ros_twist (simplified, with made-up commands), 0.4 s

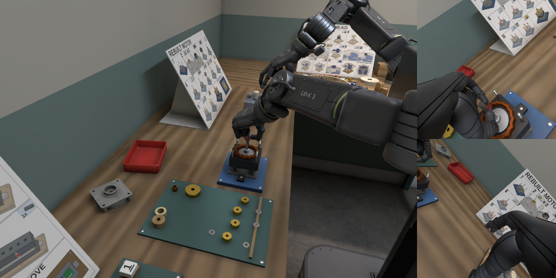R 452 -118 173, 0 0 -100, 98 18 0, 81, tips 13 -11 103, 20 88 105, 6 90 105, -8 34 56, -18 33 50. L 503 140 109, -5 -20 -98, -97 24 0, 6, tips 15 -25 91, 15 -50 92, 6 -38 53, -9 -35 47, -18 -35 43. Base. Camera 433 777 482, 23 -83 -51, -96 -28 2

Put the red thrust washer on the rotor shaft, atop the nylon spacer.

right_twist: {linear: {x: 0.000, y: 0.000, z: 0.000}, angular: {x: 0.00, y: 0.00, z: 0.00}}
right_gripper: {position: 0.081}
right_thumb: {thumb_x: 0.000, thumb_y: 0.000, thumb_z: 0.000}
right_index: {index_x: 0.000, index_y: 0.000, index_z: 0.000}
right_middle: {middle_x: 0.000, middle_y: 0.000, middle_z: 0.000}
right_ring: {ring_x: 0.000, ring_y: 0.000, ring_z: 0.000}
right_little: {little_x: 0.000, little_y: 0.000, little_z: 0.000}
left_twist: {linear: {x: 0.001, y: -0.001, z: -0.045}, angular: {x: 0.00, y: 0.00, z: 0.00}}
left_gripper: {position: 0.000}
left_thumb: {thumb_x: 0.000, thumb_y: 0.000, thumb_z: 0.000}
left_index: {index_x: 0.000, index_y: 0.000, index_z: 0.000}
left_middle: {middle_x: 0.000, middle_y: 0.000, middle_z: 0.000}
left_ring: {ring_x: 0.000, ring_y: 0.000, ring_z: 0.000}
left_little: {little_x: 0.000, little_y: 0.000, little_z: 0.000}
cmd_vel: {linear: {x: 0.000, y: 0.000}, angular: {z: 0.000}}
